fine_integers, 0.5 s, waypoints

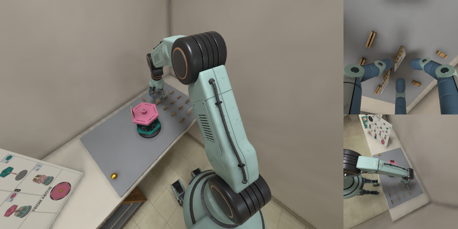R 582 -2 948, 8 3 -100, 94 34 8, 36, tips 0 -26 146, 23 13 146, -23 13 146. Base. Camera 39 176 1498, 52 -27 -81, -46 -89 0
58170,-158,94778,17805,25319,1082,3601,0,-2591,14624,2256,1324,14615,-2265,1266,14631,0,0,0

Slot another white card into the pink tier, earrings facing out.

58181,-149,93971,17672,25359,1031,3508,0,-2391,14627,2112,1223,14612,-2070,1167,14628,-6,5,0
